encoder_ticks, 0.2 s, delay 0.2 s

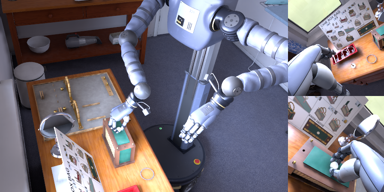R joints 56 -8 -87 57 19 -78 94, 571 99 153, 0 0 -100, 95 -30 0, 12, tips 15 33 124, 24 59 125, 6 61 125, -10 43 56, -22 42 51. L joints 47 94 -57 117 76 -44 20, 460 420 363, 0 0 -100, -99 17 0, 96, tips 15 12 123, 21 -106 124, 4 -106 125, -13 -107 122, -28 -104 102. Torso joints 900. Base. Camera 1156 828 1202, -53 -53 -67, -76 64 9
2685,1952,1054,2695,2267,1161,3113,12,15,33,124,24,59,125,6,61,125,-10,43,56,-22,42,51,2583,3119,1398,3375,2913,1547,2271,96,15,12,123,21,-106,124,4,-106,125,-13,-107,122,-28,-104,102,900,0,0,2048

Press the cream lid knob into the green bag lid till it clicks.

2678,1941,1051,2666,2265,1179,3110,0,18,54,116,22,48,121,6,51,121,-10,43,55,-21,42,51,2584,3114,1399,3369,2915,1543,2268,96,15,12,123,21,-106,124,4,-106,125,-13,-107,122,-28,-104,102,900,0,0,2048
